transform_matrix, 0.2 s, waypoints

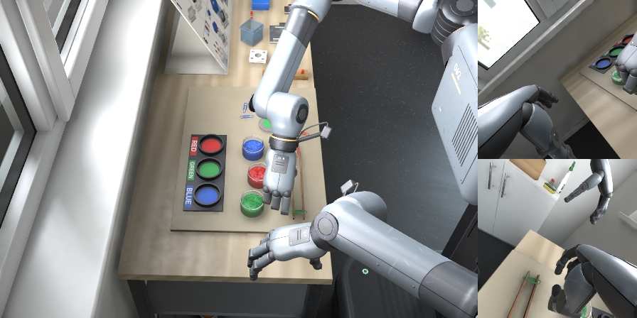R 458 8 813, 0 1 -100, 25 97 0, 9, tips 17 28 108, 25 64 109, 6 44 75, -13 40 67. L 471 219 911, 1 0 -100, -100 9 -1, 96, tips 17 13 122, 29 -106 123, 6 -107 125, -18 -107 121. Camera 565 736 1818, -1 -65 -76, -100 1 0
right matrix: -0.968 0.251 -0.001 0.458 0.251 0.968 0.005 0.008 0.003 0.005 -1.000 0.813; gripper: 0.009; thumb: 0.017 0.028 0.108; index: 0.025 0.064 0.109; middle: 0.006 0.044 0.075; ring: -0.013 0.040 0.067
left matrix: -0.090 -0.996 0.009 0.471 -0.996 0.090 0.002 0.219 -0.003 -0.009 -1.000 0.911; gripper: 0.096; thumb: 0.017 0.013 0.122; index: 0.029 -0.106 0.123; middle: 0.006 -0.107 0.125; ring: -0.018 -0.107 0.121

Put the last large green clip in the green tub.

right matrix: -0.983 0.183 -0.009 0.438 0.183 0.983 0.001 0.011 0.009 -0.001 -1.000 0.796; thumb: 0.017 0.029 0.108; index: 0.026 0.063 0.109; middle: 0.006 0.043 0.074
left matrix: -0.090 -0.996 0.010 0.470 -0.996 0.090 0.003 0.219 -0.003 -0.009 -1.000 0.911
